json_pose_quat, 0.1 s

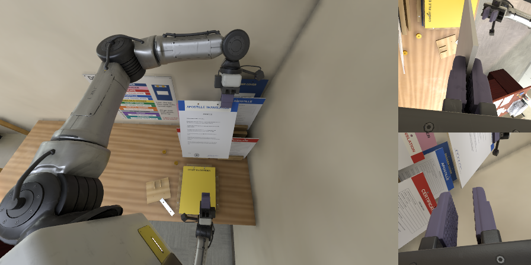R 247 36 258, 63 52 57, -44 -36 82, 20. L 507 181 581, -36 -30 -88, -68 -56 47, 4. Base. Head 42 62. Camera 208 43 951, 35 31 -88, 67 -74 0
{"right": {"position": [0.247, 0.036, 0.258], "rotation": [0.379, 0.197, 0.418, 0.802], "gripper": 0.020}, "left": {"position": [0.507, 0.181, 0.581], "rotation": [0.219, 0.878, -0.414, -0.101], "gripper": 0.004}, "base": [0.000, 0.000, 0.000], "head": [0.732, 1.081]}

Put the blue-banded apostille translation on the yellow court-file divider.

{"right": {"position": [0.267, 0.043, 0.292], "rotation": [0.391, 0.171, 0.365, 0.827]}, "left": {"position": [0.491, 0.153, 0.546], "rotation": [0.287, 0.857, -0.406, -0.136], "gripper": 0.000}}
